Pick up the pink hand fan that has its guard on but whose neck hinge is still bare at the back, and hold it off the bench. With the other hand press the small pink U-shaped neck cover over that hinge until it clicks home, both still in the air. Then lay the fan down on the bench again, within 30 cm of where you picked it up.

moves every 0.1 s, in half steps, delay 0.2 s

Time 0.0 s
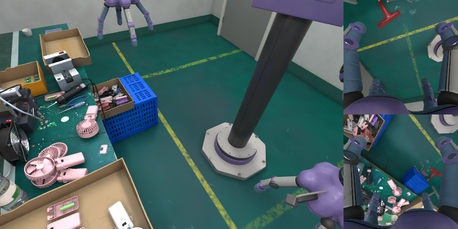C547 R452587453500600500543500410195t500390679i609500679m500609679r391500679 L583623286500600500418500557195t500610679i610500679m500390679r390500679

hold
Ri503500499r497500499
Ri513500494r487500494
Ri523500489r477500489
Ri526500486r474500486
Ri522500486r478500486
Ri515500488r485500488
Ri509500492r491500492
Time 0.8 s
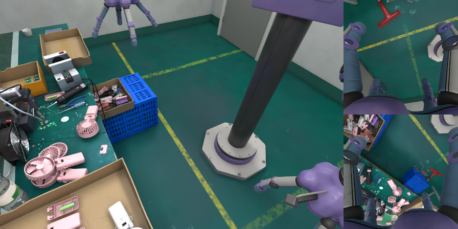C547 R452587453500600500543500410195t500390679i634500667m500609679r366500667 L583623286500600500418500557195t500610679i610500679m500390679r390500679

hold
Rt500501500m500499500 Lt500499500i499500500m500501500r501500500
R491494494497504497500t500512500m500488500 L495500505503500505500t500488500i488500500m500512500r512500500
R478484487491512492500 L487498514510498512500i488500500m500512500r512500500
R468478477486518487500t500511500m500489500 L479498520514498519500t500489500i489500500m500511500r511500500
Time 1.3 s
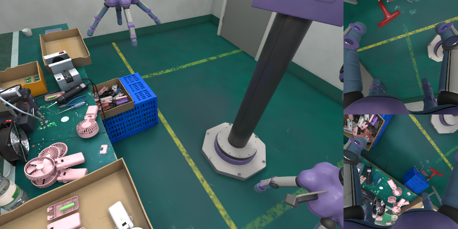C547 R452587453500600500542500409195t500391679i645500658m500609679r355500658 L583623286500600500418500557195t500609679i609500679m500391679r391500679

R466480466483522484500t500506499m500490499 L473498523517498524500t500494500i489500500m500511500r511500500
R466486458479522485500t500505500m500489500 L472496527521496527500t500495500i489500500m500511500r511500500
R468490456474522486500t500505500m500489500 L471492529523496527500t500495500i489500500m500511500r511500500
R470496459470522487500t500507500m500488500 L471490533523498527500t500494500i489500500m500511500r511500500
R472504461468522487500t500508500m500489500 L472490535524496530500t500493500i489500500m500511500r511500500
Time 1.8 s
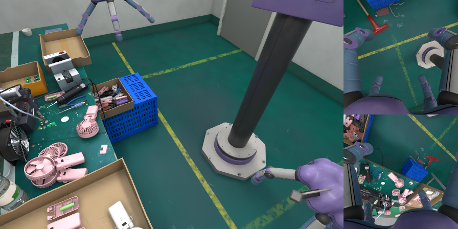C547 R445582445511598484525482405163t500407679i645500658m500589679r355500658 L576622293480597514419476553163t500593679i589500679m500411679r411500679

R471510465468520489500t500508500m500489500 L476490536524496530500t500492500i489500500m500511500r511500500
R471514471469520493500t500508500m500488500 L478488536525498528500t500491500i489500500m500511500r511500500
R472518478468522495500t500508500m500488500 L478486536525498528500t500491500i488500500m500512500r512500500
R471522482466522495500t500508500m500488500 L479486539525496528500t500491500i488500500m500512500r512500500
R474524486466522497500t500508500m500488500 L479486541525496528500t500491500i495500500m500505500r505500500
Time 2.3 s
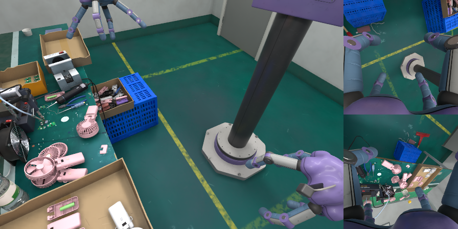C547 R437584434514588456504455411134t500419679i645500658m500572679r355500658 L568618303457584533428446543135t500582679i573500679m500427679r427500679

R476526489467522499500t500508500m500488500 L481484539525498528500t500491500i495500500m500505500r505500500
R477528491467524499500t500511500m500488500 L483482541527498528500t500489500
R479528491467524499500t500512500m500488500 L485482542527498528500t500497500i492500499m500508499r508500499
R483530492469526500500t500512500m500487500 L484482544525498528500t500484497i473500494m500527494r527500494
R486532491469526500500t500512500m500487500 L487480542525498526500t500494499i493500499m500507499r507500499
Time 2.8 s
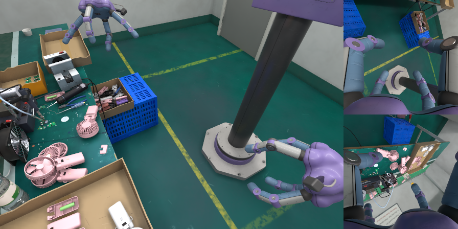C547 R429589430504571430486431429102t500433679i645500658m500555679r355500658 L563613314437561548444422526111t500567679i563500679m500437679r437500679

R486530489469526500500t500512500m500494500 L487478542527498526500t500498500i507500501m500493501r493500501
R488530489472528498500t500512500m500495500 L487478542527500528500
R491528486472528498500t500512500 L488480545525500528500
R493528484474528498500t500501499m500497499 L490478547525498526500
R496526483474530498500t500510496i498500502m500483493r502500502 L490478547527498526500
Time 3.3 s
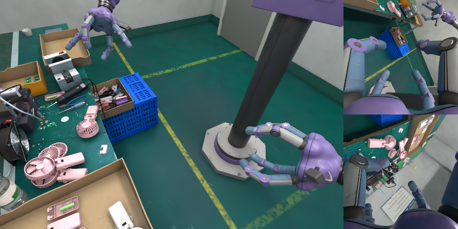C547 R425596428486551415470416454071t500452679i645500658m500542679r355500657 L558606326425532557465407506103t500562679i561500679m500439679r439500679

R498524481474530498500t500505500i501500500m500499500r499500500 L490478545527498526500
R499522477474530497500t500511497i498500502m500488495r502500502 L490478545525498528500
R497520477477530495500t500518493i493500506m500478489r507500506 L490476547525498528500
R499520475477532495500t500499501i500500499m500506502r500500499 L492476545525500526500
R499518475477532493500i503500498r497500498 L493480541524500523500
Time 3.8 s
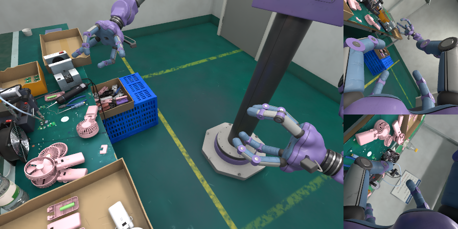C547 R422602423464532412460410484048t500463676i645500659m500531675r355500659 L556599338419500559488402483105t500562679i562500679m500438679r438500679

R497518475479532491500 L494482538522498521500
R495518474481532492500t500496502 L493482533519498518500
R496518472482532490500 L494484527515500517500
R496518472482532488500 L495488522513500515500
R496518472484534486500 L497494516509500508500
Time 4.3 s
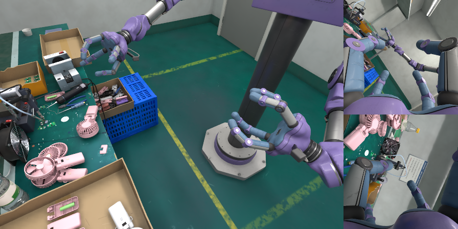C547 R420606417441520421453413514059t500460679i646500657m500539678r354500657 L554593348421473555507407465105t500562679i562500679m500437679r438500679

R493520474487534483500 L500498508503500503500
R492522472490532481500
R490526471492530478500
R488530471497528475500
R486534470500524471500
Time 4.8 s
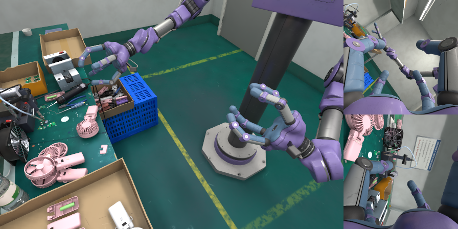C547 R418612411423521439448424539060t500460679i646500657m500539679r354500657 L553591351423466554512409460105t500562679i562500679m500437679r438500679

R486536470503518468500
R484536470508512465500
R485534472510506463500
R487534475510500463500
R488532479510494463500
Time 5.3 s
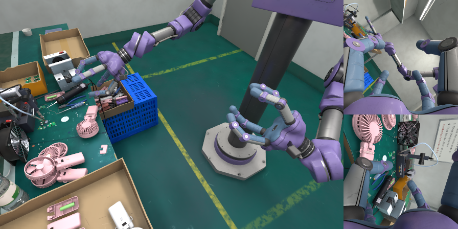C547 R414622403423544454436439547060t500460679i646500657m500539679r354500657 L553591351423466554512409460105t500562679i562500679m500437679r438500679

R488528481510490463500
R489524485508486463500
R488520489504484464500
R489518494502484464500
R491516496499482465500
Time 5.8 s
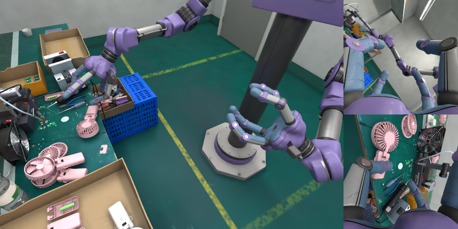C547 R412631398446570453416460537060t500460679i646500657m500539679r354500657 L553591351423466554512409460105t500562679i562500679m500437679r438500679

R492514500495482466500
R491512504493486468500
R495512505492488472500
R497512503493490476500
R499512506492492480500
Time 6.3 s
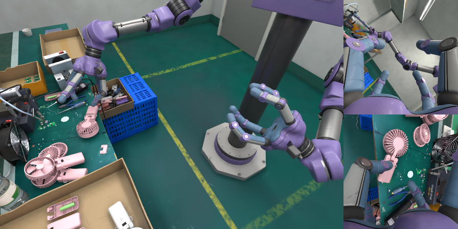C547 R410635398476580445404488524060t500460679i646500657m500539679r354500657 L553591351423466554512409460105t500562679i562500679m500437679r438500679

R501512504493496484500
R501508504496498491500
hold
R500502500500500498500
hold
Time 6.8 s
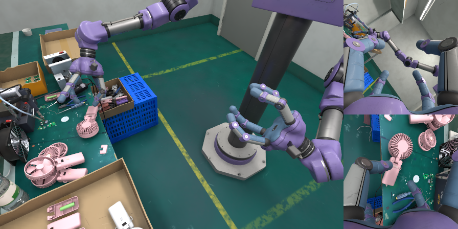C547 R411638398491579439402503519060t500460679i646500657m500539679r354500657 L553591351423466554512409460105t500562679i562500679m500437679r438500679

R500500500500500500500
hold
hold
R502516500
R506540501
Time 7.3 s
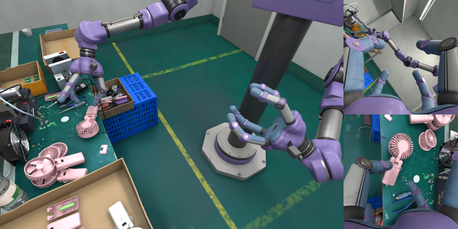C547 R411638398491579439402504519060t500460679i646500657m500539679r354500657 L553591351423466554512409460105t500562679i562500679m500437679r438500679

R507556504500498500500
R507556504
R506548501
R504540501
R500524500
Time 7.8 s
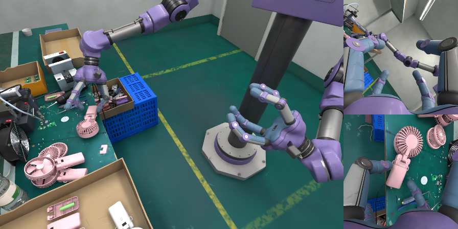C547 R413649399492579439402504518060t500460679i646500657m500539679r354500657 L553591351423466554512409460105t500562679i562500679m500437679r438500679

R500510500
hold
Rt500501500m500499500
Rt500512500m500489500
Rt500512500
Rt500512500m500488500
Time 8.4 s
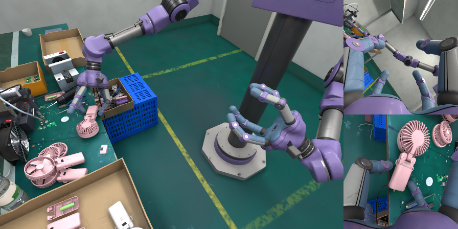C547 R413654399492579439402504518059t500460679i646500657m500539679r354500657 L553591351423466554512409460105t500562679i562500679m500437679r438500679

Rt500504498i499500501m500494497r501500501
Rt500517490i496500504m500474485r504500504
Rt500530480i493500506m500457470r507500506
Rt500535476i492500507m500454465r508500507
Rt500535476i490500508m501453465r510500508
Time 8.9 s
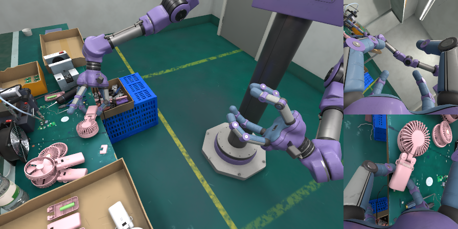C547 R413654399492579439402504518039t500470679i645500658m500530678r355500658 L553591351423466554512409460105t500562679i562500679m500437679r438500679

Ri492500505m502454466r508500506
Rt500534477i494500505
Ri496500503r505500503
R500488500i493500504m503454466
R500470500i494500503
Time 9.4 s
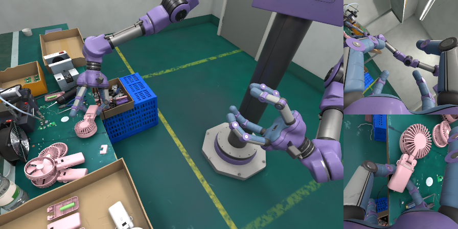C547 R413654399492579439402504518036t500472677i631500669m498528677r368500669 L553591351423466554512409460105t500562679i562500679m500437679r438500679

R504450501500500498500i498500501m504454466r505500503
R510438502498500498500i496500502r506500503
R525430499495500493500i494500503r506500503
R548430496494500489500i495500503r504500502
R569438494491500484500i496500502r505500502
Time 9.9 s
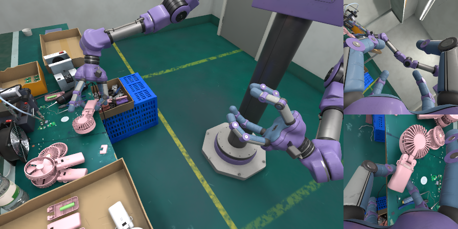C547 R414644399492579439402504519036t500472677i626500672m498528677r374500673 L553591351423466554512409460105t500562679i562500679m500437679r438500679

R586454492488500479500
R593464493487498477500m505454466r505500502
R598468490487498475500i498500500r504500502
R600470493487500475500
R600470493487500475500i498500501
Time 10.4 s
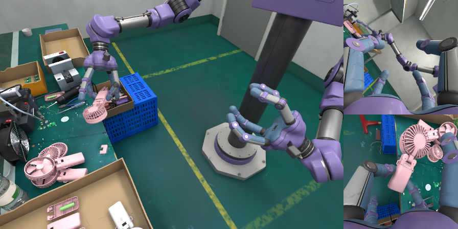C547 R433630397502575434404520519036t500472677i619500676m498528677r382500676 L553591351423466554512409460105t500562679i562500679m500437679r438500679

R598470492487500477500
R598470490485500476500
R598470492485498474500
R598470492487498475500
R598470492487500475500
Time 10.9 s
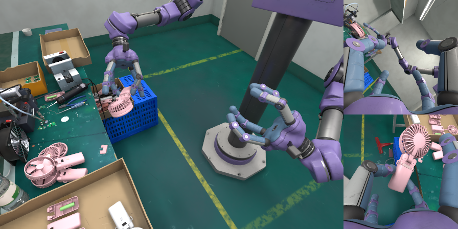C547 R459621395515565426410541517036t500472677i617500677m499528677r385500677 L554591351423466554512409460105t500562679i562500679m500437679r438500679

R598470492487500477500
R598470492487500477500
R598470490487500477500
R598470492487500475500
R596470492487500475500
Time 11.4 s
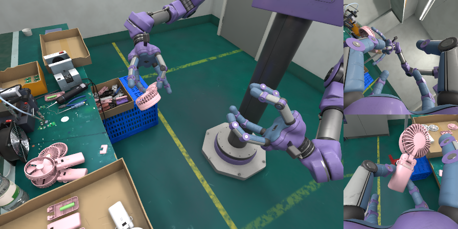C547 R486613393527552419421560512036t500472677i616500677m499528677r385500677 L553591351423466554512409460105t500562679i562500679m500437679r438500679

R596470492487500477500
R598470490487500477500
R598470490487500477500
R596472490487500477500
R594474491488500479500
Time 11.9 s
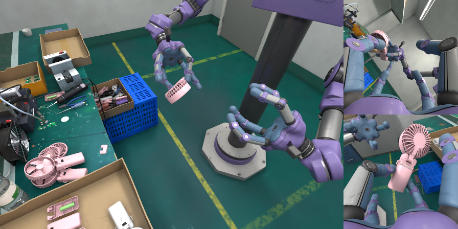C547 R513604390536536414436576505036t500472677i616500677m499528677r385500677 L553591351423466554512409460105t500562679i562500679m500437679r438500679

R588474490490500481500
R577480484491498484500
R566486477493498486500
R553490474494500489500
R540494474495500493500 L500500500
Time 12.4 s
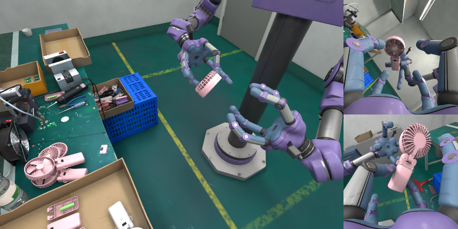C547 R537597387540521411450587498036t500472677i616500677m499528677r385500677 L553591351423466554512409460105t500562679i562500679m500437679r438500679

R525498481t499534477i499500500m505454466
R510500492498498498500
hold
R500500500
hold
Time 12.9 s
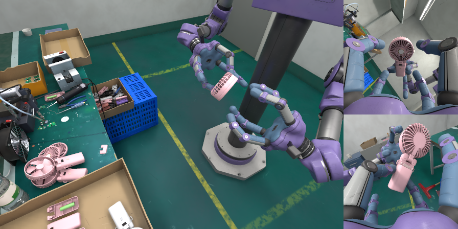C547 R546596382541515410456590495036t500472677i615500677m500529677r385500677 L553591351423466554512409460105t500562679i562500679m500437679r438500679

hold
L488494510500500502500
L466484523499500504500
L454478531497500503500
L454478531
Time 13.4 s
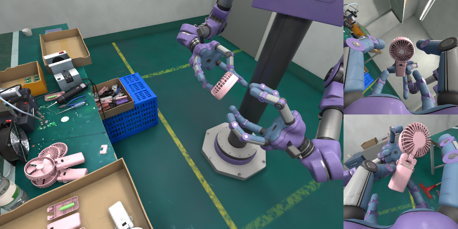C547 R546596382542515410456590494036t500472677i615500677m500529677r385500677 L553591351423466554512409460105t500562679i562500679m500437679r438500679

L464480527500498502500
L469484522500498502500
L481492514
hold
L500500502
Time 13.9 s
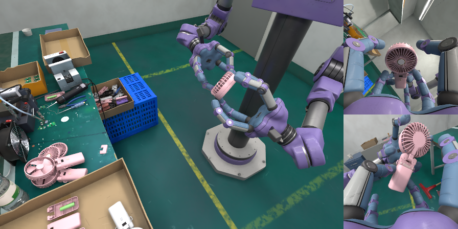C547 R546596382542515410456590494036t500472677i615500677m501529677r385500677 L542586359424464554515409461105t500562679i562500679m500437679r438500679

Lt500499500i499500500m500501500r501500500
Lt500488500i488500500m500512500r512500500
hold
Lt500488500i488500500m500512500r512500500
Lt500488500i488500500m500512500r512500500
